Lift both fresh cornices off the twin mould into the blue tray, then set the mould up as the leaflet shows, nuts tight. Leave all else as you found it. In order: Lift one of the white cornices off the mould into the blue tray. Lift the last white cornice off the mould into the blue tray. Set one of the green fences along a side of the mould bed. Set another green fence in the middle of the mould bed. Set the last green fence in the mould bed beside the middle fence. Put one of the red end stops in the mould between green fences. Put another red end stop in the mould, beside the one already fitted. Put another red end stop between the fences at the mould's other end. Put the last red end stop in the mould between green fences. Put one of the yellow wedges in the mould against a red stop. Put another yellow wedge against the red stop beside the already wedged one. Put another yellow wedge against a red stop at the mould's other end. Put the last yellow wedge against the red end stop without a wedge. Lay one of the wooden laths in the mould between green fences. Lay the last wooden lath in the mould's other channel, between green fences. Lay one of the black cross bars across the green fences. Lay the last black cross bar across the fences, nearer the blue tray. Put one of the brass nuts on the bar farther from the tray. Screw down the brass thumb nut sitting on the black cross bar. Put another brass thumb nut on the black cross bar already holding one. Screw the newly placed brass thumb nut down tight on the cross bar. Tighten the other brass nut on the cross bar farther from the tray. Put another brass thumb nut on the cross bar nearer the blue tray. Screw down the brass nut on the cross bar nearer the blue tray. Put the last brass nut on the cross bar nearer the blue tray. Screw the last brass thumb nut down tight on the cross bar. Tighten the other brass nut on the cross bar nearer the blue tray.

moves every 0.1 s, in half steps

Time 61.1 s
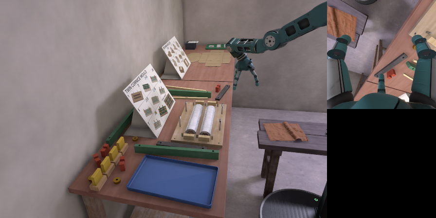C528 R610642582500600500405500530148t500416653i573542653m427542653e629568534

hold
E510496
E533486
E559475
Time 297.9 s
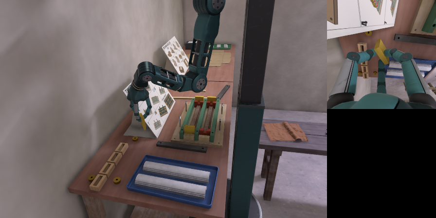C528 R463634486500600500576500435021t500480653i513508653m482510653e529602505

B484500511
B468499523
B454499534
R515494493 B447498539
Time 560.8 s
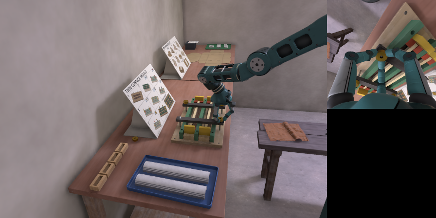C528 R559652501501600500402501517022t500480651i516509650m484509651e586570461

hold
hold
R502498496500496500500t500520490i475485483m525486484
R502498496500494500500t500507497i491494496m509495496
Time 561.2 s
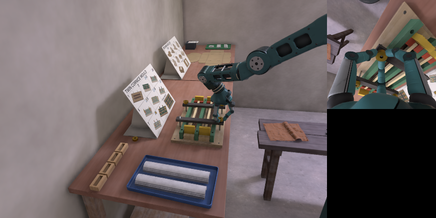C528 R559652501500600500402500518022t500480651i517510651m483510651e586569462

R502498496500488500500t500499500i500500501m499500500
R502500496500476500500t500499500i501501500
R502500498500448500500t500499499i501501499m499500499
R500500498500418500500t500498499i502501499m500500499
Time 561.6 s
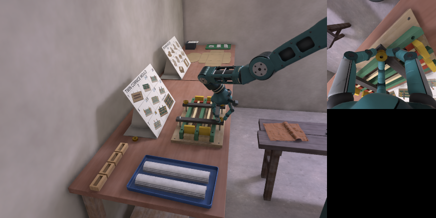C528 R559652500500600499400500493027t500478651i519511651m480511652e588573458

R500502498500402500500t500497499i502501499m499501499
R502502500502400500500t500498501i502501500
R502500500502402500500t500499501
R502500500500402500500m499501500
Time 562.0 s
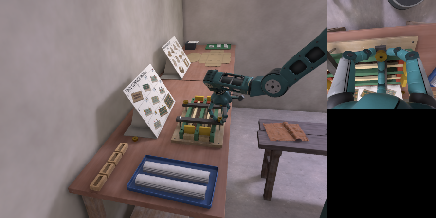C528 R559652500500600500429500430031t500476652i520512651m479512651e596586448

R500500500500402500500
R500500500500402500500t500499500i502501501m498501501
R502500498500402500500t500498500m498501501
R502500500500402502500t500497501i503502501m498501501
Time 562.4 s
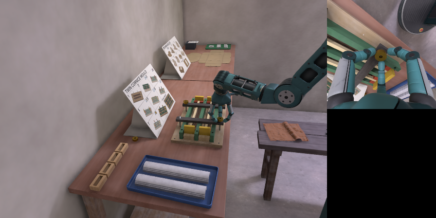C528 R559652500501600499491499400034t500475652i522513652m478513652e606594440

R502500500500402502500i502501501m498501501
R502500502502410502500
R502500502502442500500
hold
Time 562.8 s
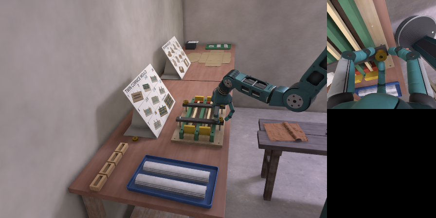C528 R559652500500600500542500409038t500473653i524514652m476514652e613597438

R500500500500496500500
hold
hold
Rt500503500i498499500m502499500
R500500498500502500500t500509500i493496500m507496500
